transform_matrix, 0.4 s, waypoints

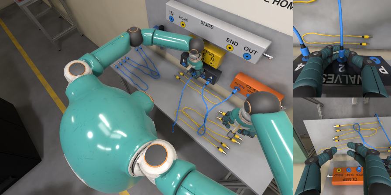R 337 -331 1055, 12 0 -99, -2 100 0, 25, tips 0 -21 146, 12 21 146, -12 20 146. L 535 4 909, 12 0 -99, 0 100 0, 7, tips 0 12 145, 12 -11 146, -12 -13 146. Base. Camera 12 -297 1675, 25 44 -86, 73 -67 -13
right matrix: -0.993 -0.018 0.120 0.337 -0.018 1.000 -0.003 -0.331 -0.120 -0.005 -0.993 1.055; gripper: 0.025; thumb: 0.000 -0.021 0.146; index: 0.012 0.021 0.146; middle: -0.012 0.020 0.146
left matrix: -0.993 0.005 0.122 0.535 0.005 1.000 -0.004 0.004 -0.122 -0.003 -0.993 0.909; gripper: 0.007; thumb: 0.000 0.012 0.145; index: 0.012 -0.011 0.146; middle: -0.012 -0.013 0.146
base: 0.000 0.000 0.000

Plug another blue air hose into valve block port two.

right matrix: -0.993 -0.018 0.117 0.340 -0.018 1.000 -0.003 -0.332 -0.117 -0.005 -0.993 1.054; gripper: 0.024; thumb: 0.000 -0.021 0.145; index: 0.012 0.020 0.146; middle: -0.012 0.021 0.146
left matrix: -0.990 -0.007 0.141 0.536 -0.008 1.000 -0.003 0.005 -0.141 -0.004 -0.990 0.909; gripper: 0.000; thumb: 0.000 -0.021 0.124; index: 0.012 0.014 0.133; middle: -0.012 0.014 0.132
